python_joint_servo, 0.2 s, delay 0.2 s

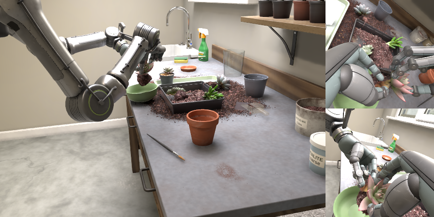R joints 17 15 108 44 -68 -3, 655 -181 176, 18 43 -88, 89 32 34, 47, tips 19 19 148, 28 79 149, 8 89 149, -12 51 67, -26 49 61. L joints 46 -6 52 55 -78 18, 675 -133 157, -58 -70 -41, -81 46 37, 5, tips 18 -39 148, 19 -72 149, 7 -52 89, -12 -48 78, -26 -47 71. Torso joints 901. Camera -209 -1045 451, 70 62 -36, 66 -75 -4
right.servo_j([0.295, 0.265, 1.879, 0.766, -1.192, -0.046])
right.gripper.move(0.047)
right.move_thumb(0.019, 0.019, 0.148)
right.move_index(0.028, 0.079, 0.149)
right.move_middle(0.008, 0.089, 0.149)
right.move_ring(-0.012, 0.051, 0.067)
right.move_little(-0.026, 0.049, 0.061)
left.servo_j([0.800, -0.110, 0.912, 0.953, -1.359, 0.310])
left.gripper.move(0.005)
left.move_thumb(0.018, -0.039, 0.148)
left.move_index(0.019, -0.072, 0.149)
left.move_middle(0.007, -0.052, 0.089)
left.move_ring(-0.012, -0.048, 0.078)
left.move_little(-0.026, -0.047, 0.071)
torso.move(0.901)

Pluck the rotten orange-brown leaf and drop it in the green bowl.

right.servo_j([0.295, 0.265, 1.880, 0.766, -1.192, -0.045])
right.gripper.move(0.032)
right.move_thumb(0.018, 0.030, 0.147)
right.move_index(0.027, 0.074, 0.148)
right.move_middle(0.008, 0.084, 0.148)
right.move_ring(-0.012, 0.051, 0.066)
right.move_little(-0.025, 0.049, 0.061)
left.servo_j([0.792, -0.113, 0.923, 0.948, -1.363, 0.313])
left.move_thumb(0.017, -0.039, 0.148)
left.move_index(0.018, -0.073, 0.150)
left.move_ring(-0.012, -0.047, 0.079)
left.move_little(-0.025, -0.047, 0.071)
